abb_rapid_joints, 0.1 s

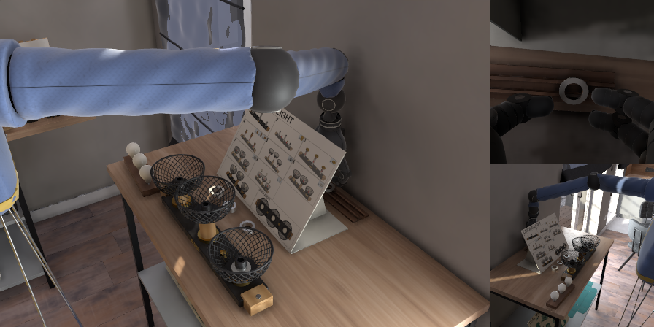R joints 87 24 -107 62 -69 3 40, 972 -213 55, 7 0 -100, -1 100 0, 42, tips 0 -33 159, 15 32 160, -15 31 161. Torso joints 829. Base. Camera 179 -1085 877, 42 72 -55, 86 -51 -2
MoveAbsJ [86.7,23.8,-106.9,62.4,-69.3,2.8,39.8], vmax, fine, tool0;
g_MoveTo 42.3;
Set_thumb [0.0,-33.2,158.6];
Set_index [15.2,31.8,160.4];
Set_middle [-15.2,31.4,160.5];
Set_torso [828.8];
Set_base [0.0,0.0,0.0];

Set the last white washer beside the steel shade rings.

MoveAbsJ [85.3,23.4,-107.0,61.2,-68.3,2.4,39.2], vmax, fine, tool0;
Set_thumb [0.0,-32.7,158.7];
Set_index [15.2,31.9,160.4];
Set_middle [-15.2,30.9,160.5];
